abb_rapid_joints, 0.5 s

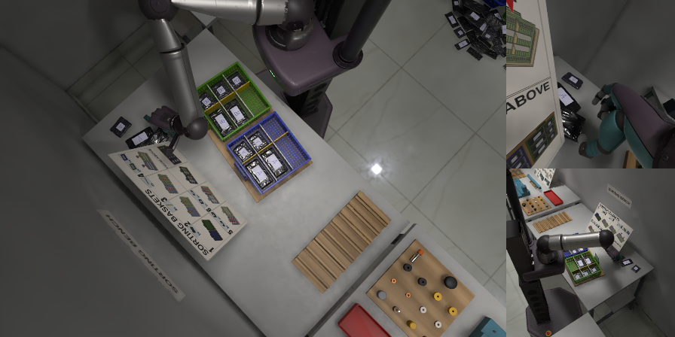R joints 20 77 49 103 57 -85 -26, 563 22 820, 24 -12 -96, 50 -84 23, 41, tips 15 8 117, 15 86 118, 6 43 74, -10 40 66, -22 39 60. Torso joints 733. Base. Camera 418 472 1972, -7 -15 -99, -89 45 0
MoveAbsJ [19.9,76.8,48.8,103.2,57.3,-85.2,-26.1], vmax, fine, tool0;
g_MoveTo 41.0;
Set_thumb [15.3,8.5,116.7];
Set_index [14.8,85.5,118.0];
Set_middle [6.3,43.4,74.0];
Set_ring [-10.0,40.4,66.2];
Set_little [-21.6,38.9,59.6];
Set_torso [733.2];
Set_base [0.0,0.0,0.0];

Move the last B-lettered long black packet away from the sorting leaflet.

MoveAbsJ [17.9,80.8,46.3,99.7,55.2,-84.0,-24.6], vmax, fine, tool0;
g_MoveTo 40.7;
Set_thumb [15.1,8.8,116.9];
Set_index [14.9,85.6,118.4];
Set_middle [6.3,43.5,73.5];
Set_ring [-10.0,40.5,65.5];
Set_little [-21.4,38.7,59.0];
Set_base [-0.1,0.1,0.0];
